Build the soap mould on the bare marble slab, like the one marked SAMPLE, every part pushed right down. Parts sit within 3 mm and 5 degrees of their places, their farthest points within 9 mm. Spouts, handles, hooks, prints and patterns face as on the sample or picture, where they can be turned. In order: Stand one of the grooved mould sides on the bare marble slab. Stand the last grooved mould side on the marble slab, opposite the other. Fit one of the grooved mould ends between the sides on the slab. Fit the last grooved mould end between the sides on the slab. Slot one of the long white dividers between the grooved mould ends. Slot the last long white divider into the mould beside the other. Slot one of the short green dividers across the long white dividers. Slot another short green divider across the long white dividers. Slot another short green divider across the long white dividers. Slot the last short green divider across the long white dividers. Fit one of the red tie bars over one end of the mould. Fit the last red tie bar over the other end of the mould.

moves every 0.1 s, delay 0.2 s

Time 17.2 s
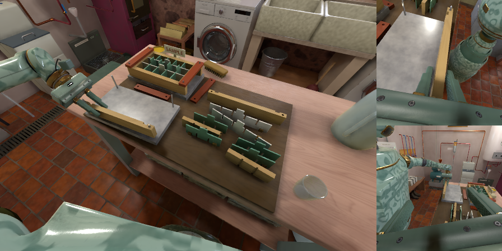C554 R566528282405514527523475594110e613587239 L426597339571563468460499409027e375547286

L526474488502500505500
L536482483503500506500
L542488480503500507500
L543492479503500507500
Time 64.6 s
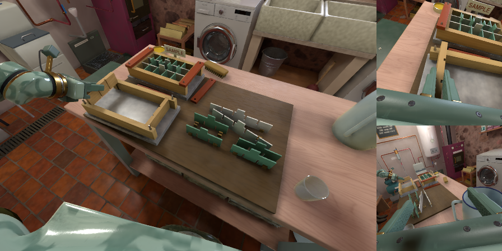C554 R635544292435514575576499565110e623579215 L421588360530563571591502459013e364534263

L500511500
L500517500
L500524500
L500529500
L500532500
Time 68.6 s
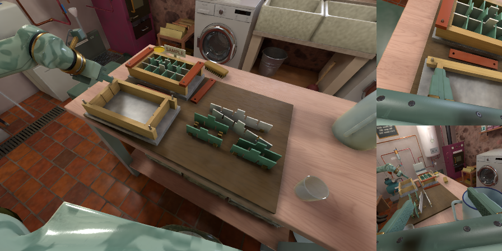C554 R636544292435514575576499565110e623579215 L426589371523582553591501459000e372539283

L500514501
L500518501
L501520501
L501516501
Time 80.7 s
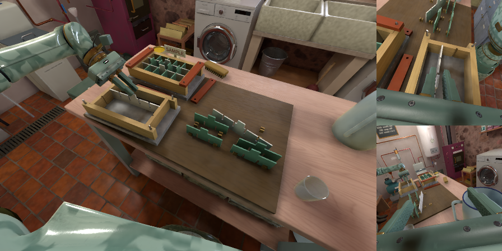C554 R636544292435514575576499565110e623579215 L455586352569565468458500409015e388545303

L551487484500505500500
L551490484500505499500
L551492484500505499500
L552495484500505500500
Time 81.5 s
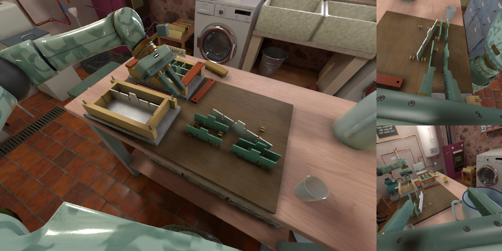C554 R635544292435514575576499565110e623579215 L496577339563565458445500416021e405545314

L552504484500504500500
L551506484500504500500
L550508484500505500500
L549511485500505499500
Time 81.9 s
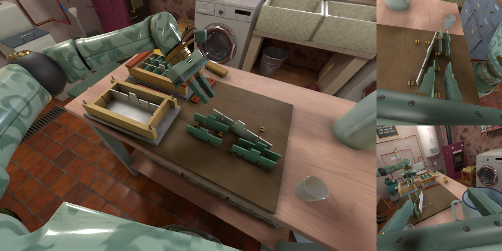C554 R635544292435514575576499565110e623579215 L518578333560565453439499421021e421547320

L546515486500504499500
L539519489500503499500
L526520493
L513518496501501500500
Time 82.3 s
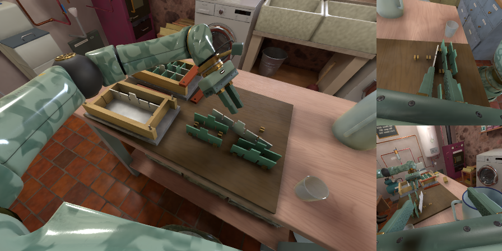C554 R635544292435514575576499565110e623579215 L538583327557564449434499425021e440549322

L503510499
hold
L499500500
L500500500
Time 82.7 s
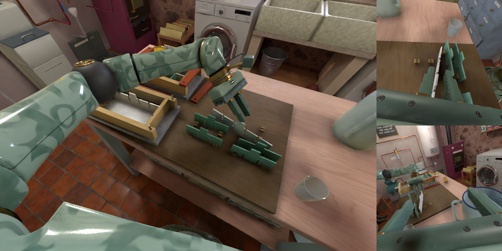C554 R635544292435514575576499565110e623579215 L543589325556565448432500426021e447552321

L500501500
L499505499
L499511499499499500500
L499517500
L500519500
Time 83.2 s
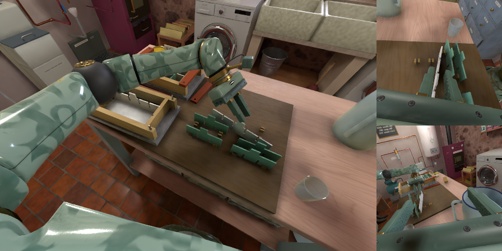C554 R636544292435514575576499565110e623579215 L543590325556565449433500426021e447553321

L500516499
L500511499
L499506500
hold
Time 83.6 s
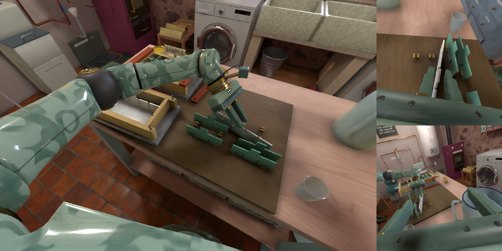C554 R635544292435514575576499565110e623579215 L543597325557564448433499426021e448557320

hold
L500499500500500500480
hold
hold
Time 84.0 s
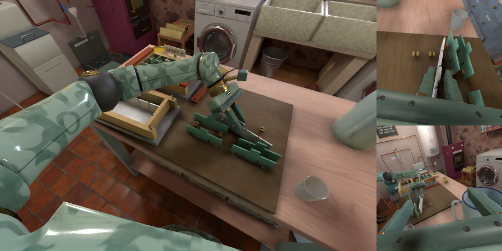C554 R636544292435514575576499565110e623579215 L543599325557564448433499426021e448557320

hold
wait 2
L499493499
L499484499
L498473500
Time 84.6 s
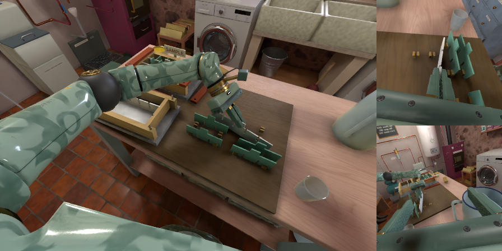C554 R636544292435514575576499565110e623579215 L543599325557564448433499426003e448557320

L495466501
L483462503500499500500
L470461505500497500500
L459467507500496500500
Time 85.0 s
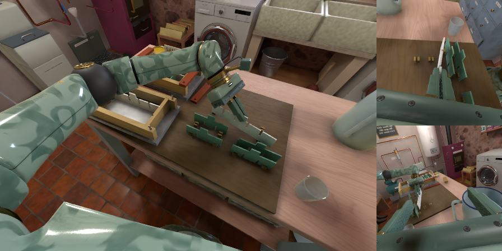C554 R635544292435514575576499565110e623579215 L542589325557564449433499425002e446553321

L453475507500496500500
L449482508500496500500
L448487509499496500500
L447491510499496500500
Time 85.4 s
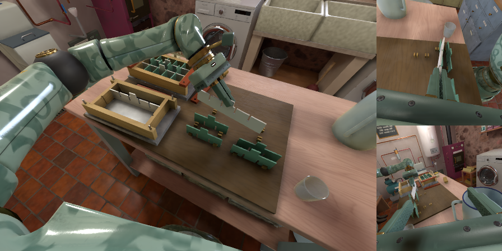C554 R636544292435514575576499565110e623579215 L527576328560564452438500422002e430547322

L446494509500496500500
L446496509500495500500
L446497510500495501500
L446499510499496501500
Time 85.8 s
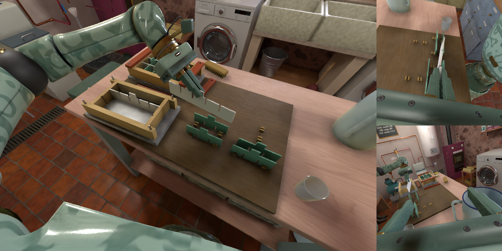C554 R636544292435514575576499565110e623579215 L506571332563564456443500418002e411545317

L446501510500496500500
L446503510500495500500
L446504510500495500500
L446506510500495500500
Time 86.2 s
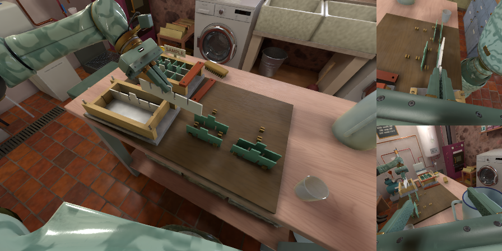C554 R636544292435514575576499565110e623579215 L483571336566564461449500414002e395543308

L447508510500496501500
L451510509500496501500
L457512508500496500500
L469512506500497500500
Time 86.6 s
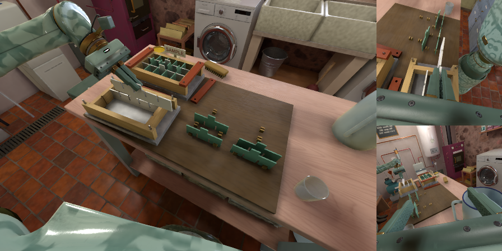C554 R636544292435514575576499565110e623579215 L461573340569564466455500411002e384542299

L480511503
L491507501
hold
L500500500
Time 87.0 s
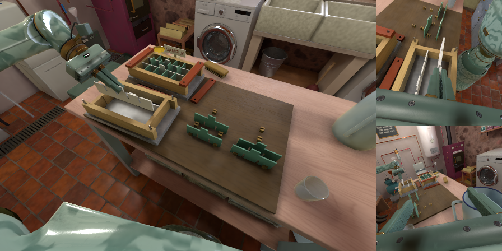C554 R636544292435514575576499565110e623579215 L447577343570564469459500409002e380542294

hold
hold
L500502499
L500505499499500500500
L500507499
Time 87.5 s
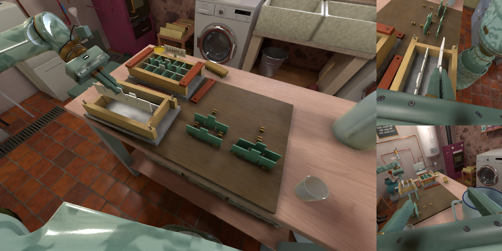C554 R636544292435514575576499565110e623579215 L447578343570564468459500409002e379542294

L500506500
L500504500
L500503499
L500502498
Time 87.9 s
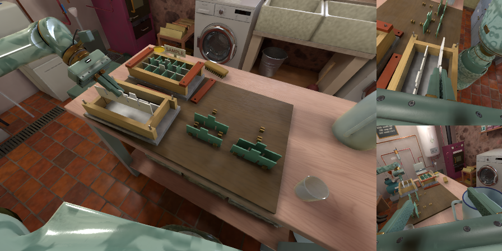C554 R636544292435514575576499565110e623579215 L447581343570564468459499409002e380543294

L499502498
L500501501e500497500
L501501503
L501502502
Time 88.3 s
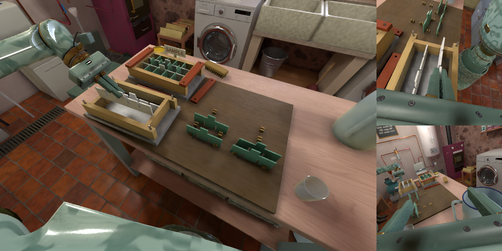C554 R636544292435514575576499565110e623579215 L447582343570564468459499409002e379543294

L500502500
L500502499
L500503499
hold
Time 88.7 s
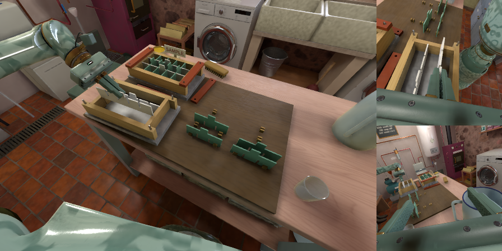C554 R636544292435514575576499565110e623579215 L447583343570564467459499409002e380543294

hold
hold
L500506499
L499514499
L499520499501500499500
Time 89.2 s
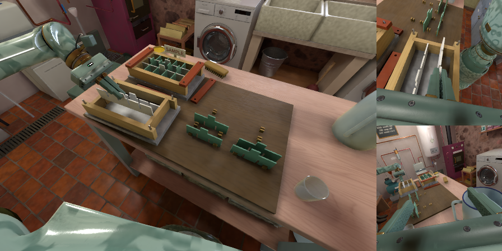C554 R636544292435514575576499565110e623579215 L447584343570564468459499409002e380543294

L500521499
L500517499
L500512500
L500507500
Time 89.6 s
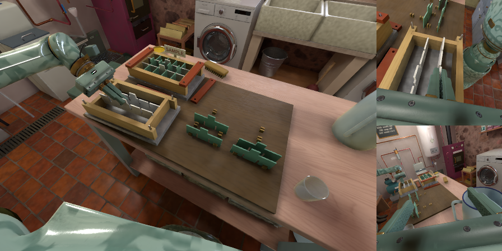C554 R636544292435514575576499565110e623579215 L447591343570564468459500409002e380545294

hold
hold
hold
L500502499
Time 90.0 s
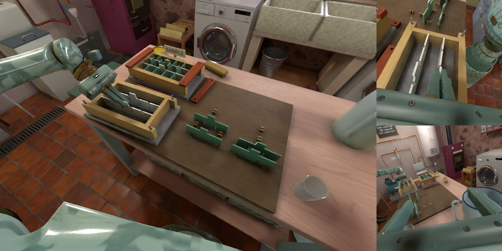C554 R636544292435514575576499565110e623579215 L447593343570564468459500409002e380546295

L500501499500500500512
hold
hold
hold
L499497500
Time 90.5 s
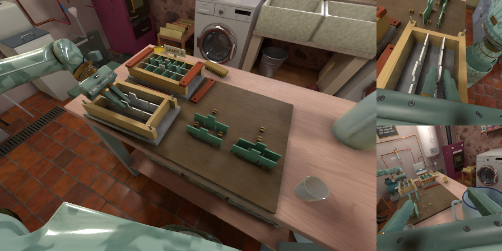C554 R636544292435514575576499565110e623579215 L447594343570564468459500409014e380546294

L500491500
L503482499
L514475497
L528472495500501500500
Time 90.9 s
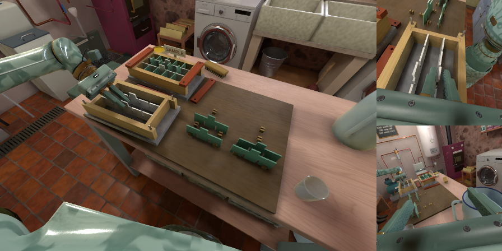C554 R636544292435514575576499565110e623579215 L447592343570564468459500409014e380546294

L541476494
L549482493500502500506
L553488492
L553491491500502500500e522501521
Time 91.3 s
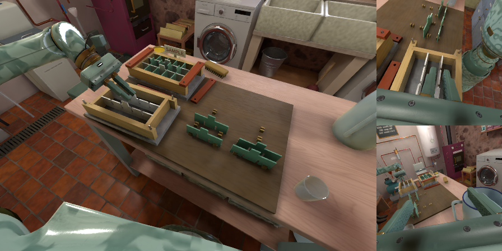C554 R636544292435514575576499565110e623579215 L457582341570564468458500409014e382544296

L553495491
L554498491500502500500
L554501492
L554503492500502500500
